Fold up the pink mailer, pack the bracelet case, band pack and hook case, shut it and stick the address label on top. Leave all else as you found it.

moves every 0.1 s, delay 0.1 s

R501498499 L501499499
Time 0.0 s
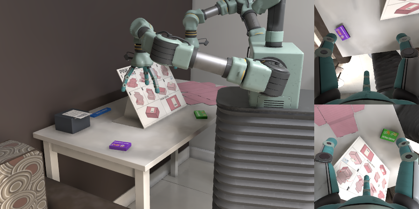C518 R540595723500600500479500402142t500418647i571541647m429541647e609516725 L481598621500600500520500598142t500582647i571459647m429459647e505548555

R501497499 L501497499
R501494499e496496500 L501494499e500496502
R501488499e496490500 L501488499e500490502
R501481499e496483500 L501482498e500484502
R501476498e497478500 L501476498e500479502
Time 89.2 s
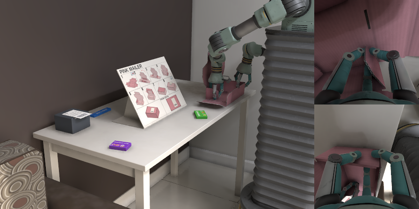C518 R624642797480597513544521413032t500476645i521510644m478513644e705594790 L582650763499600500471500404001t500515645i505502645m495502645e574562700

Rt500498501i502505501m497501501
Rt500498501i501504501m498502501
hold
R499502498i500503501m500502501
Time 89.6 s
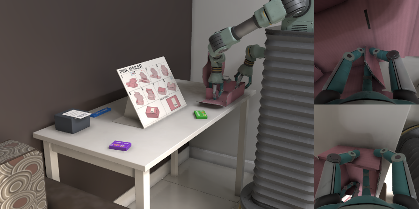C518 R624643797473595517543527414042t500473646i525513646m473513645e709594789 L582650763499600500471500404001t500515645i505502645m495502645e574562700

Rt500499500
Rt500504499i493499498m507497498
R500503499t500513495i482492492m519490492
Rt500520492i474488487m527486487
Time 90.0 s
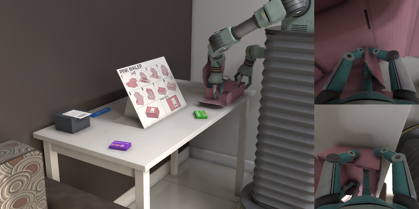C518 R624644797473595517543527414044t500472646i526514646m472514646e709594789 L582650763499600500471500404001t500515645i505502645m495502645e574562700

R501504499t500519491m523488488
R501503498t500519492i479494491m518490491
R502504498t500519492i482498493m520488490
R502505498t500519492i482499493m521487489
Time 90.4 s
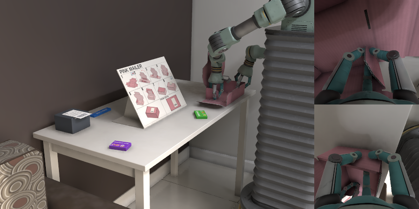C518 R624644797473595517543527414023t500479644i515504641m481510643e709594789 L582650763499600500471500404001t500515645i505502645m495502645e574562700

R502506498t500519491i482499492m523486486
R502507498t500519490i481500491m525485485
R502508499i481500491m526484484
R502509499t500519489i480500490
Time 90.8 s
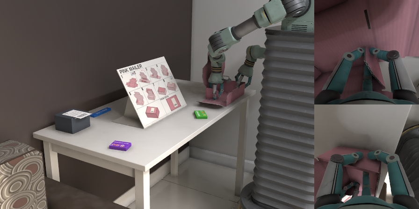C518 R624644797472595516542527414020t500482644i513503641m480509643e710594789 L582650763499600500471500404001t500515645i505502645m495502645e574562700

hold
Rt500520489i479501490m526484483
R501508499i480493487m528487484
R501507499
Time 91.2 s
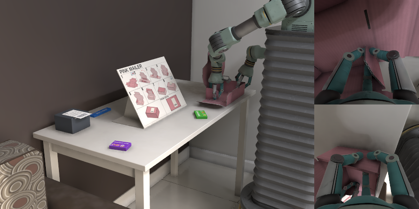C518 R625644797472595516543527414019t500483643i512502641m479509643e710594790 L582650763499600501471500404001t500515645i505502645m495502645e574562700

hold
Ri484500491
Ri485502493m528486484
hold
R501506498501499498500
Ri485503492m527485483
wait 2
R501503498i485504493m527483483
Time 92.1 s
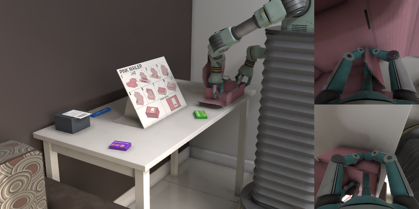C518 R625644798472595516542527414017t500484643i509497639m479509643e711594790 L582650763499600500471500404001t500515645i505502645m495502645e574562700

R501501498
hold
hold
Ri484505493m527482482
